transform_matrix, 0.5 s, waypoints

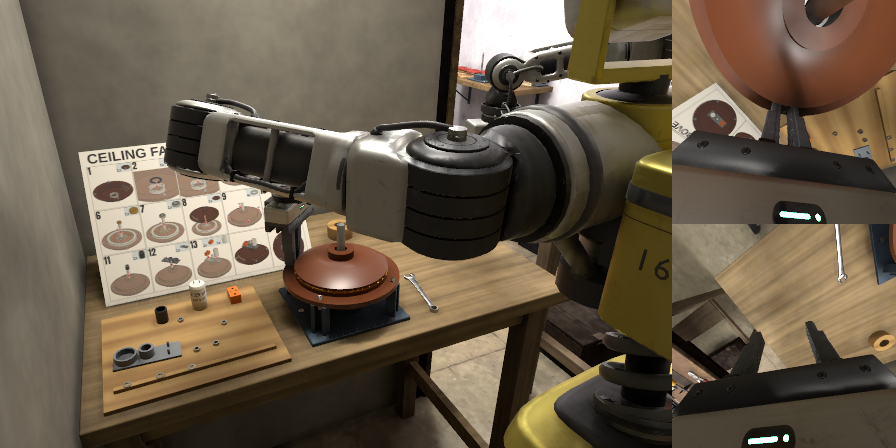R 419 -209 198, 0 0 -100, 38 93 0, 58. L 517 178 86, 0 0 -100, -65 76 0, 11. Base. Camera -254 493 542, 80 -42 -42, -47 -88 -1
right matrix: -0.925 0.379 0.002 0.419 0.379 0.925 0.002 -0.209 -0.001 0.002 -1.000 0.198; gripper: 0.058
left matrix: -0.761 -0.649 -0.001 0.517 -0.649 0.761 0.001 0.178 0.000 0.001 -1.000 0.086; gripper: 0.011
base: 0.000 0.000 0.000

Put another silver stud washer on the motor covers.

right matrix: -0.925 0.380 0.006 0.419 0.380 0.925 0.002 -0.209 -0.005 0.004 -1.000 0.198
left matrix: -0.761 -0.649 0.000 0.518 -0.649 0.761 0.000 0.178 0.000 0.000 -1.000 0.098; gripper: 0.026
